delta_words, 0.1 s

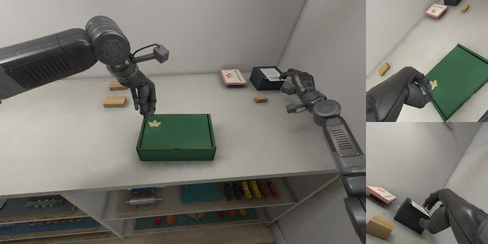R 430 371 607, -7 55 83, -5 -83 55, 30, tips 15 25 125, 23 69 125, 6 69 125, -10 40 66, -21 39 59. L -105 326 363, 3 94 -33, -19 -32 -93, 10, tips 15 -34 124, 21 -59 125, 4 -59 125, -12 -59 121, -28 -62 109. Base. Head 0 36. Camera 1275, 0 71 71, 100 0 0

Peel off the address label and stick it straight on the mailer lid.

R left 3 down 4 away 25 tipaway 0 close 1t500500500r499500499l500500500 L right 0 tipaway 0 close 1t500500501i500500500m500500500r500500500l500499500 B500500500 E501500
